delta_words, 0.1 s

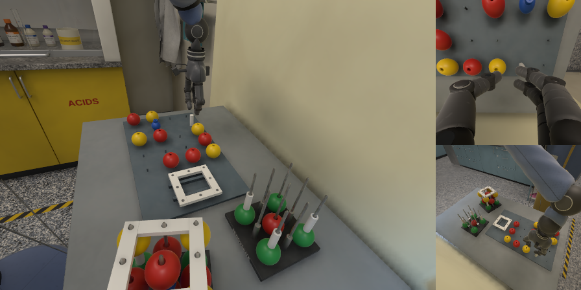R -59 353 729, 0 100 -1, -37 1 93, 25, tips 0 -25 177, 15 23 178, -15 22 178. Base. Camera 471, 5 59 81, 100 -9 0

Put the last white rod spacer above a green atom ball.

R left 12 down 8 away 30 cw 2t500500500i500500500m500500500 B500500500
